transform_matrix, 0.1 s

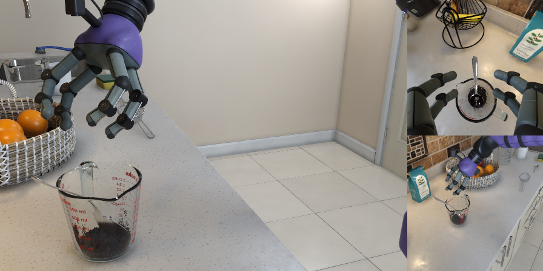R 660 -147 197, 47 46 -76, 66 -75 -5, 61, tips 18 -38 139, 18 39 140, -18 39 140, -18 -39 140. Camera 685 404 374, -31 -89 -34, -94 33 0
matrix: 0.590 0.658 0.468 0.660 0.475 -0.751 0.459 -0.147 0.653 -0.048 -0.755 0.197; gripper: 0.061; thumb: 0.018 -0.038 0.139; index: 0.018 0.039 0.140; middle: -0.018 0.039 0.140; ring: -0.018 -0.039 0.140

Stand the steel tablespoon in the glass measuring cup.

matrix: 0.591 0.659 0.465 0.647 0.474 -0.750 0.461 -0.160 0.653 -0.052 -0.756 0.220; thumb: 0.018 -0.038 0.138
